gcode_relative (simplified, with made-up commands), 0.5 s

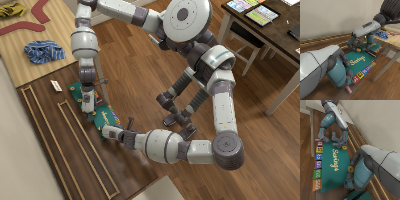R 716 -103 29, -1 -1 -100, 71 70 -2, 18, tips 24 31 133, 25 85 135, 9 55 93. L 666 30 23, -35 -53 -77, -83 55 0, 4, tips 25 -41 131, 26 -77 134, 9 -54 91. Camera 874 633 1218, -34 -43 -83, -80 60 1

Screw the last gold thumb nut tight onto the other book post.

T1 G91 G1 X0.9 Y3.1 Z0.4 A0.2 B-0.1 C28.4 S18.4
T2 G91 G1 X0.0 Y0.3 Z0.0 A0.0 B0.0 C0.0 S7.5
